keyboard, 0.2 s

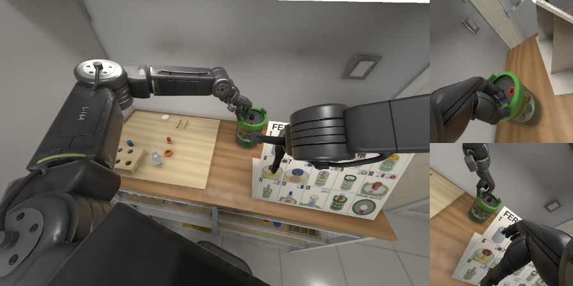R 169 317 228, 0 100 0, 41 0 91, 81, tips 13 -10 103, 18 89 104, 3 90 105, -11 90 102, -24 88 86. L 112 387 468, 3 100 6, -92 5 -39, 3, tips 14 -30 104, 21 -46 105, 3 -45 105, -8 -36 47, -19 -35 43. Base. Head 24 49. Camera 1423, 0 76 65, 100 0 0

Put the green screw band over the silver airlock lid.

L> thumb -1 13 4 index 1 -7 2 middle 1 -8 3
